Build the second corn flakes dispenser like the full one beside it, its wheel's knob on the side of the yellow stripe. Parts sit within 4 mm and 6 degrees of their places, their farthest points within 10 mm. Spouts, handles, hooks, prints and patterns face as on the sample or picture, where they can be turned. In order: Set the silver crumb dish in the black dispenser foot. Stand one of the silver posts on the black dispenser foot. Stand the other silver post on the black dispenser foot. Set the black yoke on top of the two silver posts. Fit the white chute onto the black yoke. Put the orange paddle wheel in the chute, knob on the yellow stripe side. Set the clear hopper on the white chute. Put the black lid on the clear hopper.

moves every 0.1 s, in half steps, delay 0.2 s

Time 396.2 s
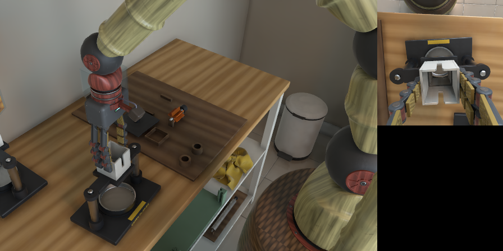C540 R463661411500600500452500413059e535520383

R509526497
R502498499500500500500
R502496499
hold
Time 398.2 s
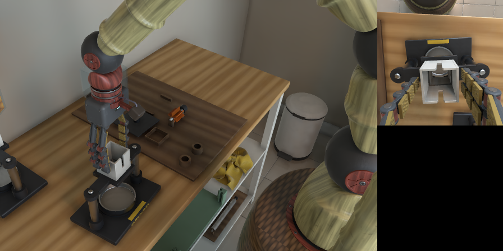C540 R464657411499600500452499412074e537519383

R510444518499494498500
R518450536499486498500
R526474561500476500500
R535500579500468500500
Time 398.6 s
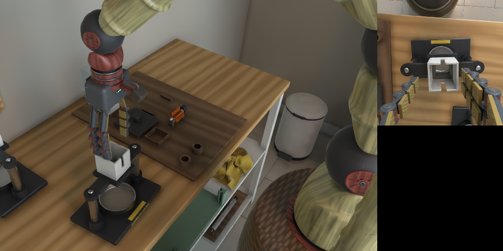C540 R465647415500600499456499410074e543515383

R542518587500464500500
R542524589500462500476
R542528589503462501500
R542530587503464501500
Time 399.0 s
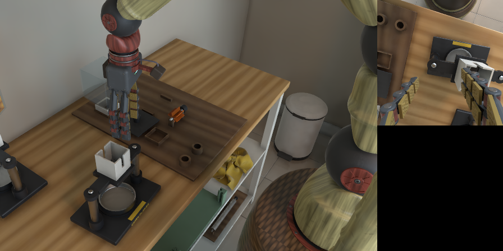C540 R473650433500600499481499402074e544516390

R542528587502464499500
R542530587502464499500
R542532589503462501500
R542534589503462501500
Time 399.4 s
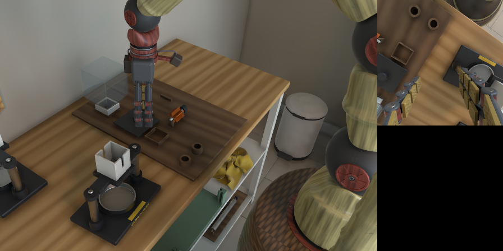C540 R482657452500600499509499400060e543520400

R540532590502464499500
R540532588502464499500
R540530588503462501500
R542528587503462501500
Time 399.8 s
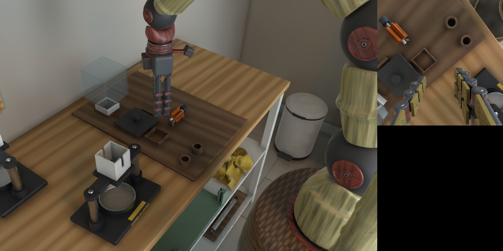C540 R491665472500600498536499407050e543527413

R542526587502464499500
R542524587504464499500
R540522588504464501500
R539520586503464501500
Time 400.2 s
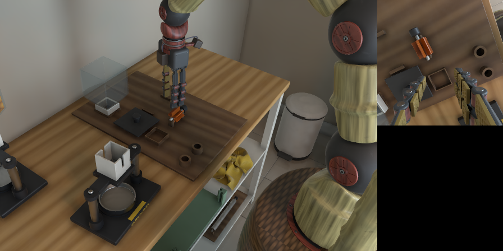C540 R499671491500600499561499420050e544534425

R535522581502466499500
R532524572502470499500
R524530553503476501500
R516532535503484501500
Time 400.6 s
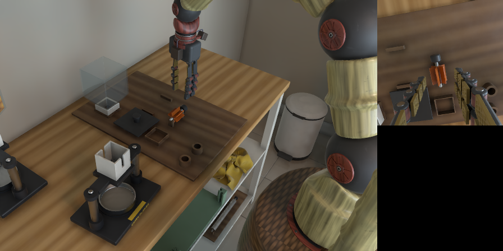C540 R507676509500600499579499438050e547542436

R508528516502492499500
R503522503
R501512497
hold
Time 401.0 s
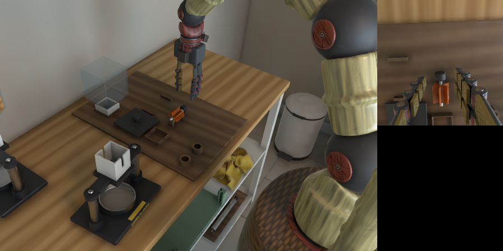C540 R510684514500600499583500445050e547547441

hold
hold
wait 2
R498496494
R496496493
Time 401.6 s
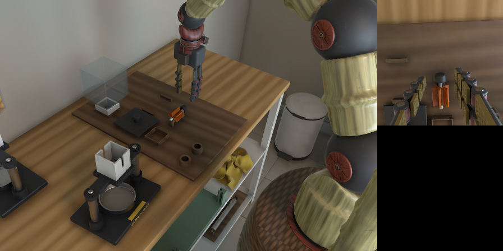C540 R510684514500600500583500444050e547548441

hold
hold
R501496497
hold
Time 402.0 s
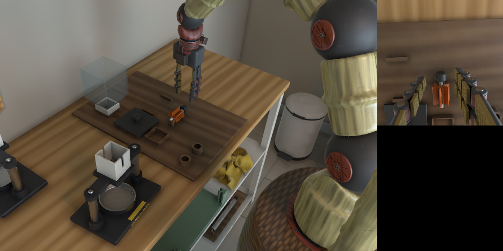C540 R509684514500600500583500444050e546548441

R501500497
R501510497
R501524496
R501536496
R501544497
R501542497
